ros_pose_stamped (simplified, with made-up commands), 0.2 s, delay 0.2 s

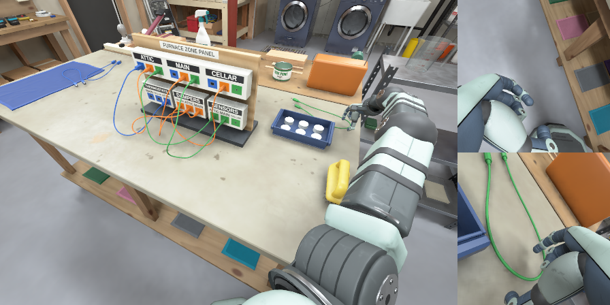R 322 -815 25, 6 7 -100, 71 -71 0, 42, tips 13 3 100, 13 78 103, 5 37 63, -8 34 55. L 459 327 170, -20 -79 -57, -58 -37 72, 20, tips 14 -17 90, 14 -62 91, 5 -37 62, -8 -34 55. Base. Head -37 46. Camera 117 -51 505, 55 -42 -72, -61 -79 0
right_pose: {position: {x: 0.3219, y: -0.8147, z: 0.0246}, orientation: {x: -0.923, y: -0.382, z: -0.043, w: 0.020}}
right_gripper: {position: 0.0417}
right_thumb: {thumb_x: 0.0131, thumb_y: 0.0030, thumb_z: 0.1000}
right_index: {index_x: 0.0128, index_y: 0.0776, index_z: 0.1030}
right_middle: {middle_x: 0.0049, middle_y: 0.0369, middle_z: 0.0627}
right_ring: {ring_x: -0.0082, ring_y: 0.0340, ring_z: 0.0552}
left_pose: {position: {x: 0.4591, y: 0.3266, z: 0.1695}, orientation: {x: 0.827, y: -0.322, z: 0.056, w: 0.458}}
left_gripper: {position: 0.0196}
left_thumb: {thumb_x: 0.0136, thumb_y: -0.0170, thumb_z: 0.0903}
left_index: {index_x: 0.0138, index_y: -0.0617, index_z: 0.0913}
left_middle: {middle_x: 0.0053, middle_y: -0.0367, middle_z: 0.0621}
left_ring: {ring_x: -0.0081, ring_y: -0.0337, ring_z: 0.0553}
base: {forward: 0.0000, left: 0.0000, turn_left: 0.000}
head: {pan: -0.654, tilt: 0.801}

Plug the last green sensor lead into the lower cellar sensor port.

right_pose: {position: {x: 0.3219, y: -0.8136, z: 0.0185}, orientation: {x: -0.923, y: -0.382, z: -0.043, w: 0.020}}
right_gripper: {position: 0.0196}
right_thumb: {thumb_x: 0.0142, thumb_y: 0.0183, thumb_z: 0.0905}
right_index: {index_x: 0.0138, index_y: 0.0618, index_z: 0.0916}
right_middle: {middle_x: 0.0049, middle_y: 0.0362, middle_z: 0.0621}
right_ring: {ring_x: -0.0082, ring_y: 0.0342, ring_z: 0.0551}
left_pose: {position: {x: 0.4591, y: 0.3267, z: 0.1695}, orientation: {x: 0.827, y: -0.322, z: 0.056, w: 0.458}}
left_gripper: {position: 0.0198}
left_thumb: {thumb_x: 0.0135, thumb_y: -0.0171, thumb_z: 0.0902}
left_index: {index_x: 0.0133, index_y: -0.0618, index_z: 0.0911}
left_middle: {middle_x: 0.0054, middle_y: -0.0367, middle_z: 0.0615}
left_ring: {ring_x: -0.0082, ring_y: -0.0337, ring_z: 0.0554}
head: {pan: -0.653, tilt: 0.801}
